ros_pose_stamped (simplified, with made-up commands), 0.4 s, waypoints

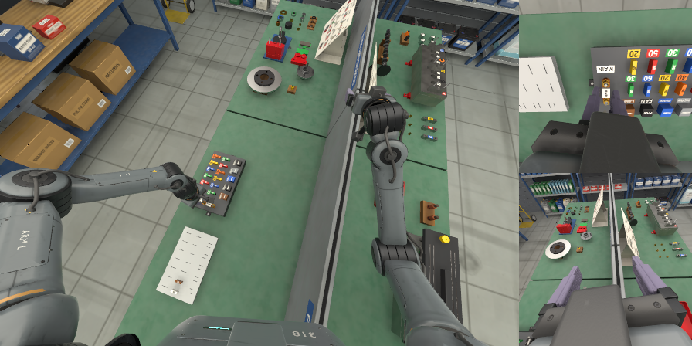R 684 -314 511, 85 -19 -49, -16 -98 9, 94. L 394 291 121, 0 0 -100, 89 -46 0, 22. Base. Camera 216 3 973, 36 2 -93, 6 -100 0
right_pose: {position: {x: 0.6840, y: -0.3143, z: 0.5111}, orientation: {x: 0.862, y: -0.046, z: 0.499, w: 0.081}}
right_gripper: {position: 0.0940}
left_pose: {position: {x: 0.3939, y: 0.2909, z: 0.1212}, orientation: {x: -0.854, y: -0.520, z: -0.003, w: 0.001}}
left_gripper: {position: 0.0220}
base: {forward: 0.0000, left: 0.0000, turn_left: 0.000}

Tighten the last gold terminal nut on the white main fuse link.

right_pose: {position: {x: 0.6838, y: -0.3143, z: 0.5110}, orientation: {x: 0.862, y: -0.046, z: 0.499, w: 0.082}}
left_pose: {position: {x: 0.3365, y: 0.2839, z: 0.1954}, orientation: {x: -0.855, y: -0.519, z: -0.002, w: 0.001}}
base: {forward: -0.0001, left: 0.0001, turn_left: 0.000}
